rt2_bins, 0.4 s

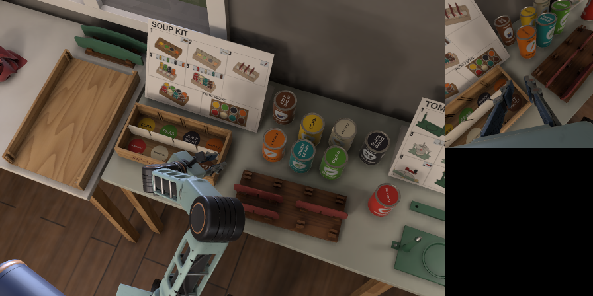R 523 8 122, 57 -38 -73, -56 -83 0, 30. Camera -12 -242 1575, 37 15 -92, 26 -96 -6

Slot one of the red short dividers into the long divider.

0 114 100 128 128 127 40 200
